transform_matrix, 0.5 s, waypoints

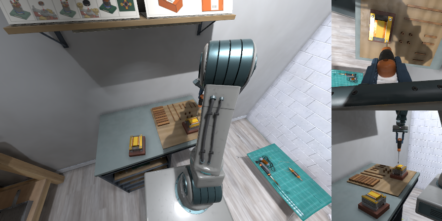R 498 -187 278, 0 0 -100, 93 37 0, 31. Base. Camera 2 137 749, 67 -11 -73, -17 -99 0
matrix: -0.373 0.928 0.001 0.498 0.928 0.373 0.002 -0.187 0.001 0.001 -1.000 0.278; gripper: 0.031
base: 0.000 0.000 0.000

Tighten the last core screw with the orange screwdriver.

matrix: -0.373 0.928 0.001 0.498 0.928 0.373 0.002 -0.187 0.002 0.001 -1.000 0.271; gripper: 0.021
